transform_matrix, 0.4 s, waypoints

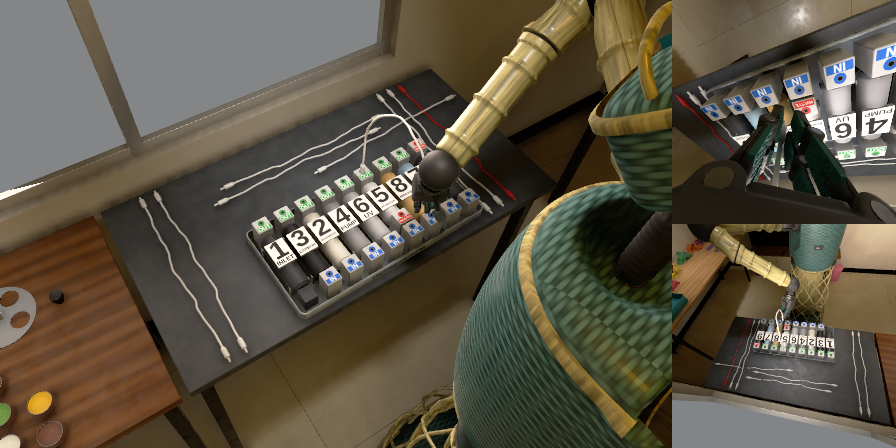R 535 -210 176, 26 -23 -94, 66 75 0, 13. Base. Camera 9 511 1295, 44 -37 -82, -62 -78 2
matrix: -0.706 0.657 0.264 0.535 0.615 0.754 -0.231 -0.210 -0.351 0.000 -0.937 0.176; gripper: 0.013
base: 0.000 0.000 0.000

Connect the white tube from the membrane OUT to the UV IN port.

matrix: -0.434 0.883 0.179 0.531 0.819 0.470 -0.330 -0.118 -0.375 0.003 -0.927 0.174; gripper: 0.000
